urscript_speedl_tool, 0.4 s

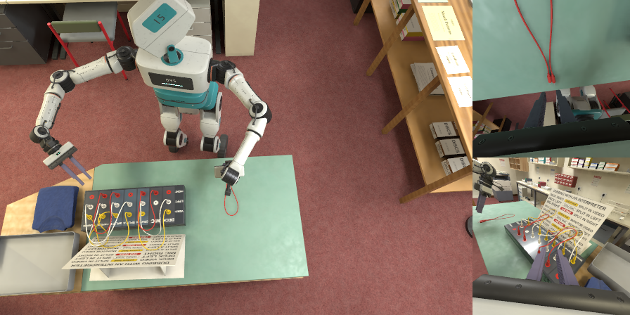R -627 1308 411, 63 49 -60, -69 0 -72, 26. L -6 1420 523, -4 87 50, -100 0 -7, 26. Base. Camera 1507, 2 93 37, 100 -2 0

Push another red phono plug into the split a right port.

speedl(in_tool([0.000, 0.000, 0.000, 0.00, 0.00, 0.00]), a=5) # right
rq_move(202) # right
speedl(in_tool([-0.035, -0.004, 0.095, 0.00, 0.00, -0.01]), a=5) # left
rq_move(210) # left
set_base([0.000, 0.000, 0.000])
